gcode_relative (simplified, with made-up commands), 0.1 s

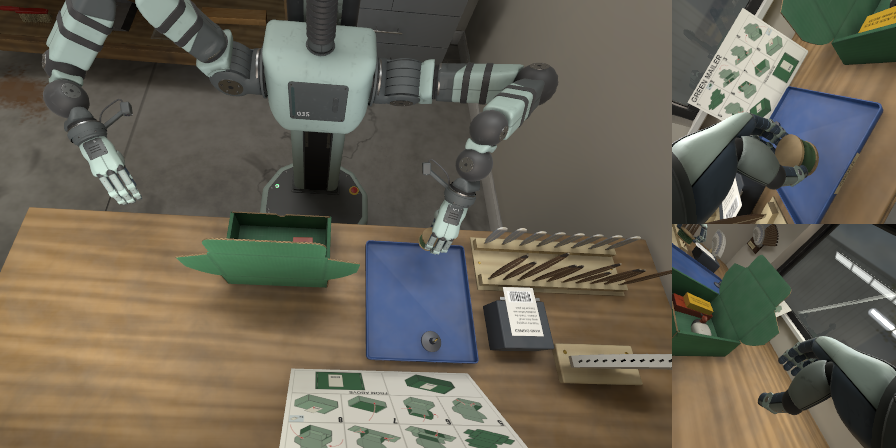R 409 -376 1032, 34 25 -91, 75 51 42, 46, tips 13 10 104, 17 69 105, 4 68 106, -10 69 102. L 447 289 954, 0 1 -100, -96 27 0, 38, tips 13 -14 104, 18 -65 105, 3 -65 105, -11 -59 102. Base. Camera 759 14 1687, -41 6 -91, -3 100 7

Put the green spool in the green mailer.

T1 G91 G1 X0.0 Y0.0 Z0.0 A0.0 B0.0 C0.0 S46.3
T2 G91 G1 X-1.9 Y-29.4 Z1.3 A0.1 B0.0 C-5.6 S24.1
